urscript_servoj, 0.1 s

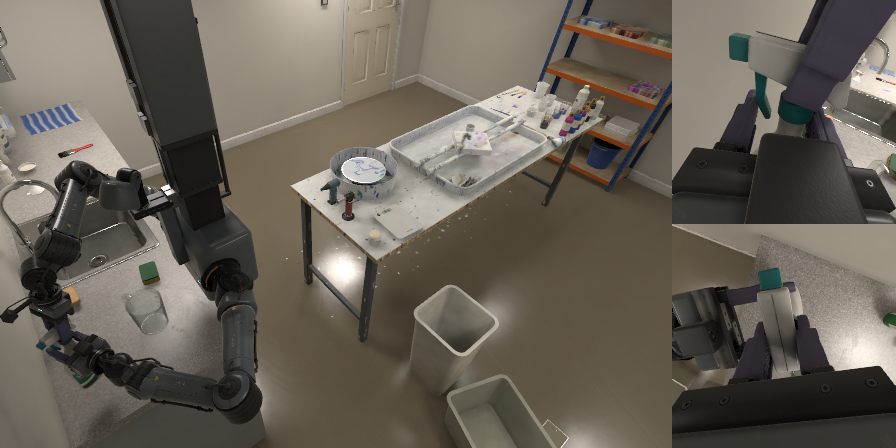R joints 139 -2 -108 80 -71 42 -35, 480 80 343, 19 10 -98, 50 -87 0, 28. L joints 107 68 -120 130 15 0 86, 492 79 303, 50 -86 1, -86 -50 1, 52. Torso joints 493. Base. Camera 285 1003 1324, -47 -56 -68, -78 63 2
servoj([2.4320, -0.0357, -1.8885, 1.3887, -1.2341, 0.7355, -0.6036]) # right
rq_move(178) # right
servoj([1.8760, 1.1883, -2.0968, 2.2728, 0.2637, -0.0010, 1.5081]) # left
rq_move(113) # left
set_torso([0.493])
set_base([0.000, 0.000, 0.0000])

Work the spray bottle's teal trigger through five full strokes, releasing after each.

servoj([2.4341, -0.0392, -1.8908, 1.3811, -1.2352, 0.7413, -0.6091]) # right
rq_move(254) # right
servoj([1.8864, 1.1862, -2.0932, 2.2683, 0.2479, 0.0087, 1.5173]) # left
rq_move(29) # left
